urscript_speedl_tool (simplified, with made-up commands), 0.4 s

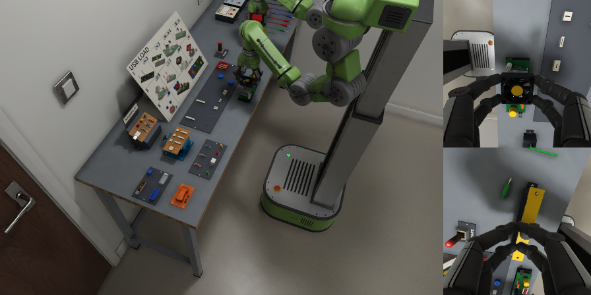R 166 1012 1456, 0 100 0, 99 0 -15, 0, tips 18 -7 146, 18 6 146, -18 6 146, -18 -8 146. L 109 1042 1113, 0 100 0, -93 0 37, 45, tips 18 31 146, 18 -31 146, -18 -31 146, -18 31 146. Base. Camera 1997, 0 81 58, 100 1 0

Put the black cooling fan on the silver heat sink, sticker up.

right: speedl(in_tool([0.000, 0.000, 0.000, 0.00, 0.00, 0.00]), a=5)
right: rq_move(255)
right: set_thumb([0.000, 0.000, 0.000])
right: set_index([0.000, 0.000, 0.000])
right: set_middle([0.000, 0.000, 0.000])
right: set_ring([0.000, 0.000, 0.000])
left: speedl(in_tool([0.000, 0.001, 0.047, 0.00, 0.00, 0.00]), a=5)
left: rq_move(193)
left: set_thumb([0.000, 0.000, 0.000])
left: set_index([0.000, 0.000, 0.000])
left: set_middle([0.000, 0.000, 0.000])
left: set_ring([0.000, 0.000, 0.000])
set_base([0.000, 0.000, 0.000])
